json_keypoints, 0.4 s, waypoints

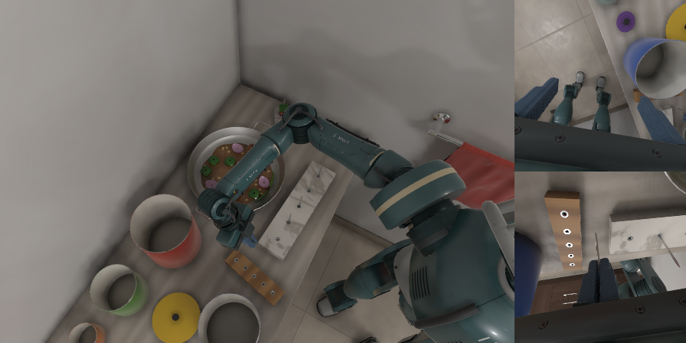R 367 -342 127, -30 33 -89, -75 -66 1, 3. L 480 -12 302, 0 0 -100, 0 -100 0, 110. Base. Camera 474 -89 1083, -20 -41 -89, -91 42 1
{"right": {"points": [403.5, -382.1, 234.4, 376.2, -334.6, 127.0, 358.8, -350.0, 127.2]}, "left": {"points": [480.6, -11.6, 422.3, 480.5, -76.5, 302.3, 480.4, 53.5, 302.4]}, "base": [0.0, 0.0, 0.000]}

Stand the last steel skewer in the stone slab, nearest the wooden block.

{"right": {"points": [350.3, -383.1, 224.7, 313.0, -342.8, 117.3, 299.0, -362.3, 117.6]}, "left": {"points": [480.5, -11.5, 422.4, 480.5, -76.5, 302.4, 480.3, 53.5, 302.4]}, "base": [0.0, 0.3, 0.000]}
